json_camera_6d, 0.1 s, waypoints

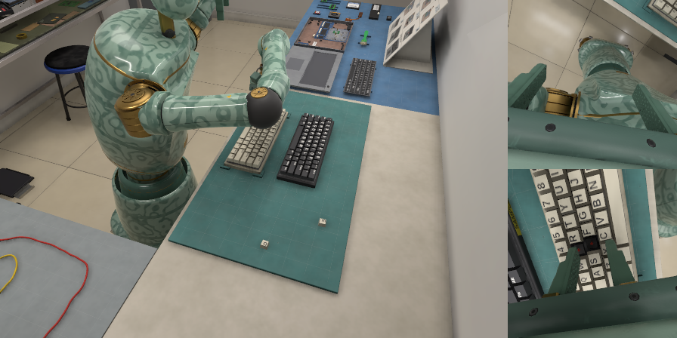R 38 -173 1089, -9 86 51, -94 -24 23, 34. L -96 -503 1081, 0 71 70, -7 70 -71, 110. Base. Camera 697, 0 -71 -70
{"right": {"position": [0.038, -0.173, 1.089], "rotation": [-0.322, 0.459, -0.828, -0.942, -0.239, 0.234], "gripper": 0.034}, "left": {"position": [-0.096, -0.503, 1.081], "rotation": [0.997, 0.052, -0.049, -0.071, 0.701, -0.710], "gripper": 0.110}, "base": [0.000, 0.000, 0.000]}

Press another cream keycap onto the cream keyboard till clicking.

{"right": {"position": [0.038, -0.182, 1.083], "rotation": [-0.318, 0.460, -0.829, -0.944, -0.234, 0.233], "gripper": 0.013}, "left": {"position": [-0.096, -0.503, 1.081], "rotation": [0.997, 0.052, -0.049, -0.071, 0.701, -0.710], "gripper": 0.110}, "base": [0.000, 0.000, 0.000]}
